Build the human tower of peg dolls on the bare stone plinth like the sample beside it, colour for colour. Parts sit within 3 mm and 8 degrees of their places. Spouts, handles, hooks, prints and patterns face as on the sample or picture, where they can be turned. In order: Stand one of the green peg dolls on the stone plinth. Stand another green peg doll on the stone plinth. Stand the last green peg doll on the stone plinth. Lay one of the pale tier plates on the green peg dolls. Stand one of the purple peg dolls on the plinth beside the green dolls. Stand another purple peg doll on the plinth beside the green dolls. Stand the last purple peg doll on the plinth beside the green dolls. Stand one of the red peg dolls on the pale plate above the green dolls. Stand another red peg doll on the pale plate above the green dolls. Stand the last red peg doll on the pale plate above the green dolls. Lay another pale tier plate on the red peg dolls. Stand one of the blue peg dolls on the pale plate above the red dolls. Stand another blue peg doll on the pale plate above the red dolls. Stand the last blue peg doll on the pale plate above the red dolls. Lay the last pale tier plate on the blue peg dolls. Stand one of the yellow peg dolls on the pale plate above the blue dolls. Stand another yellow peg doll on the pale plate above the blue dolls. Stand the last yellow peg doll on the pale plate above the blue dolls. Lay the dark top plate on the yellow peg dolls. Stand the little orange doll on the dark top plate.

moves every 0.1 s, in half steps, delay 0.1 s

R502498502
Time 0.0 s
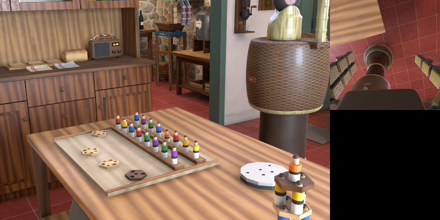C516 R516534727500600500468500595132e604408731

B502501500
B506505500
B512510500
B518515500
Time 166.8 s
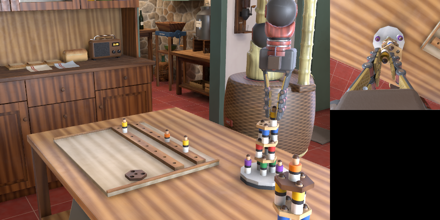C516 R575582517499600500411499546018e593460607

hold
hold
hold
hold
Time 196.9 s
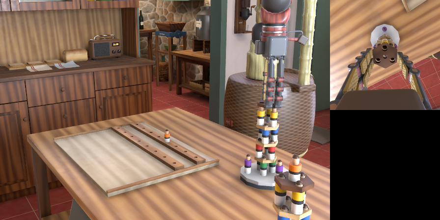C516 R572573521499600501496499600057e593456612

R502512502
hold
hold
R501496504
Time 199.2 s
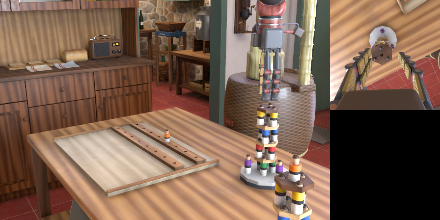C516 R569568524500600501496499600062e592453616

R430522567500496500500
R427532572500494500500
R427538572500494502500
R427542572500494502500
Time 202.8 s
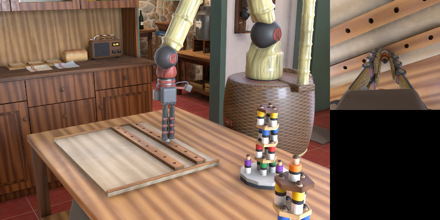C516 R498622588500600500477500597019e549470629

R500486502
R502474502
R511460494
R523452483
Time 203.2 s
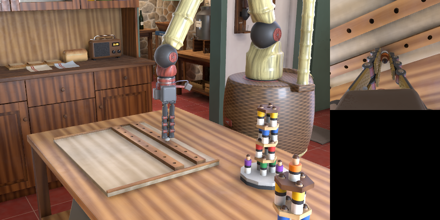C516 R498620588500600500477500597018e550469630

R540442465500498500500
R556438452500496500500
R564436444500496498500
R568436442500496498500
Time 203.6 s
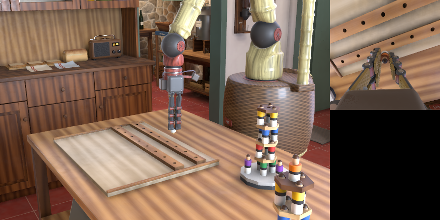C516 R506610581499600500476500597018e558463630

R570438441500494498500
R571440439500494498500
R571442437500494498500
R571442437500494498500
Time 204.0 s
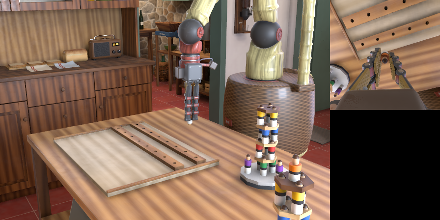C516 R520597569499600500472500596018e569457629

R571442437500494498500
R571442437500494498500
R571444439500494498500
R571442437498494498500
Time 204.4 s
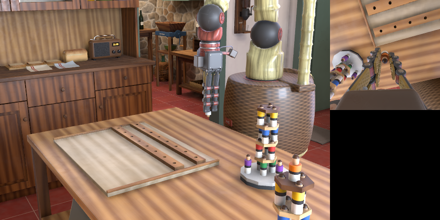C516 R534586555499600501468499595018e578453627

R571442437498494498500
R573442438500494498500
R571442439500494498500
R571444437500494500500
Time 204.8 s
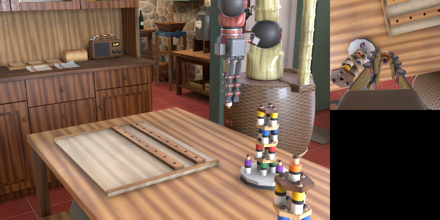C516 R549575542499600500464500593018e585451625

R571444437500494500500
R571448439500494498500
R563452447498496498500
R553462457498498498500
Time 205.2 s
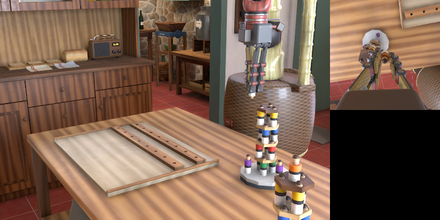C516 R564564529499600501460499592018e591451620

R537474470
R525486483
R511494494500498500500
R504496499
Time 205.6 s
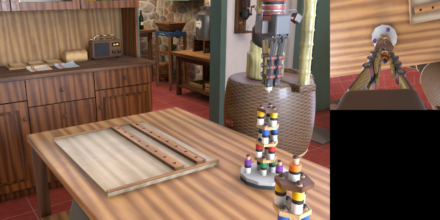C516 R572559521500600500459500591018e593451617

hold
hold
R503506504
R503520504
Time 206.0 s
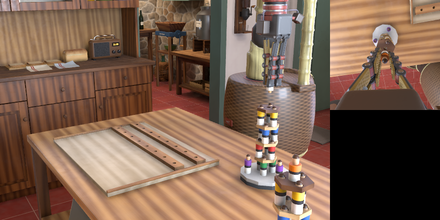C516 R572559521499600500458500591018e593452617

R501540504
R500548502
R501542504
R501526504500500500500
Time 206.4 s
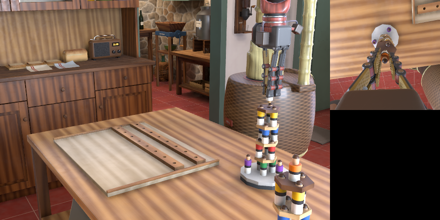C516 R572568521500600500458499591018e593454614

R501514504
R501510504
hold
hold
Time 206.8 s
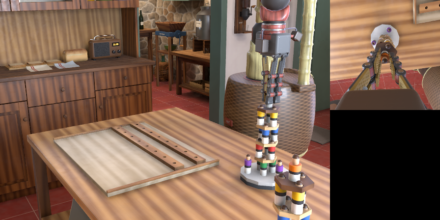C516 R572572521500600501458499591018e593455613

R503496504
hold
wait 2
R501496504500500500510
hold
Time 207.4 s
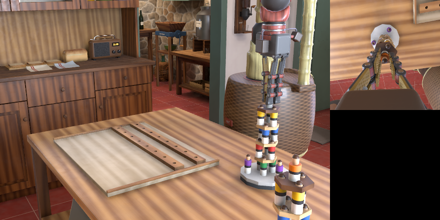C516 R572572521500600501458499591018e593455613

hold
hold
hold
hold
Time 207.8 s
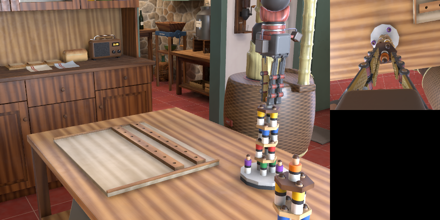C516 R572572521500600501458499591028e593455613

R502492502
R500482502
R500464502
R501444504
R505436515500500500540
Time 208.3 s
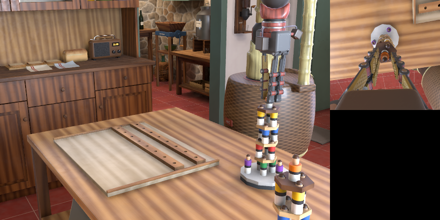C516 R572569521500600501458499591028e593454614

R510440539500500500540
R517450566500500500540
R522456589500500500540
R523464595500500500540
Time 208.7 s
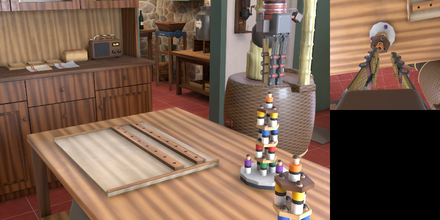C516 R574557527500600500458500591029e595448623

R522474589500500500540
R516486568500500498540
R511498543502500498538
R505502524
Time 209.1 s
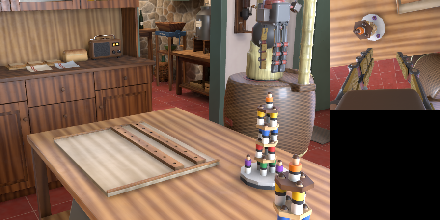C516 R578552545500600499458501591061e599441640

hold
hold
hold
hold
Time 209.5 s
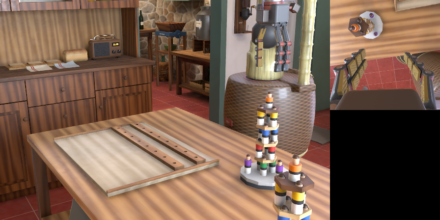C516 R578553547500600500458500591090e599441641

hold
hold
R502498502
hold
hold
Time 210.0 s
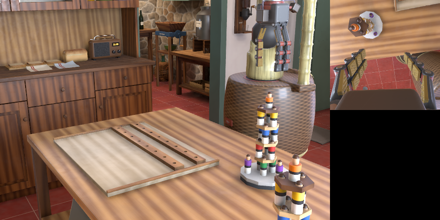C516 R578553548500600500458500591090e599441641

hold
hold
hold
hold
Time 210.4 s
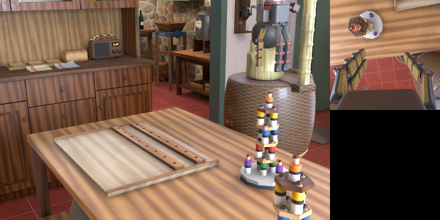C516 R578553548500600500458500591090e599441641

hold
hold
hold
hold
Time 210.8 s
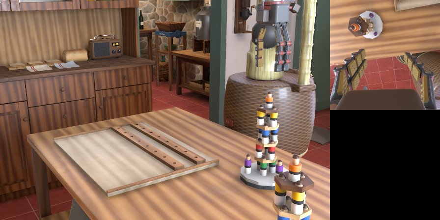C516 R578553547500600500458500591090e599441641

done
